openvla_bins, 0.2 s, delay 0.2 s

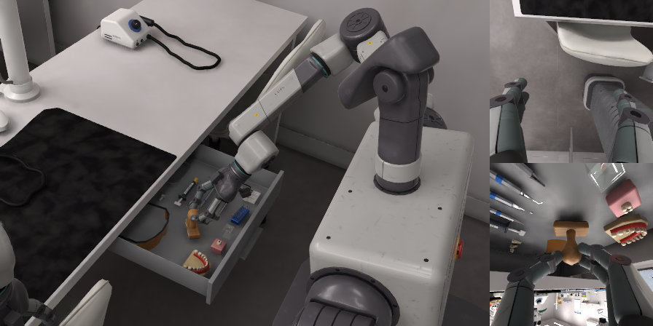R -124 127 1380, -68 66 31, 33 66 -68, 21, tips 0 -21 145, 12 17 147, -12 18 147. L -312 262 711, -11 74 66, 42 -57 71, 126, tips 0 75 145, 12 -74 147, -12 -74 147. Camera 1097, 11 -74 -66

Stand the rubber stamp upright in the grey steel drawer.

128 130 130 128 128 128 13 128 128 128 128 128 128 128 128 128 128 128 128 128 128 128 255 128 128 128 128 128 128 128 128 128
